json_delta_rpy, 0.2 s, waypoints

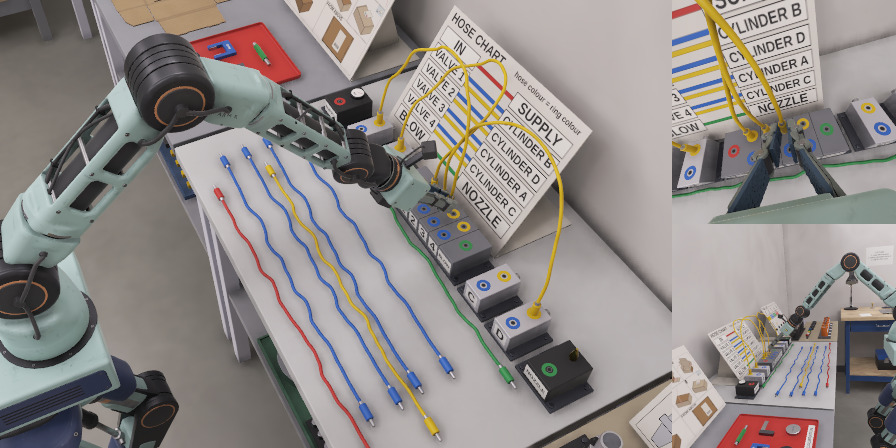R 739 -15 104, 71 1 -71, 2 -100 1, 12. Base. Camera 149 -757 1121, 29 58 -76, 90 -44 0

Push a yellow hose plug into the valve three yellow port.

{"arm": {"position": {"x": 12.0, "y": -0.8, "z": -4.1}, "rotation": {"roll": 0.3, "pitch": -0.8, "yaw": -0.2}, "grip": 0.05}, "base": {"forward": -0.4, "left": 0.0, "turn_left": 0.0}}
